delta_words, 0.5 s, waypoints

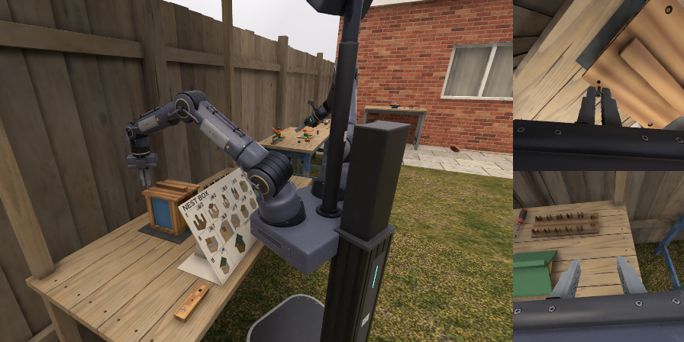R 255 273 1443, -69 64 34, 44 0 90, 50. L -470 409 950, 0 100 0, 97 0 23, 7. Base. Camera 641, 0 35 94, 100 0 0

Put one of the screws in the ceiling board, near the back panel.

R right 0 L down 5 away 4 tipaway 0 close 7 B500500500
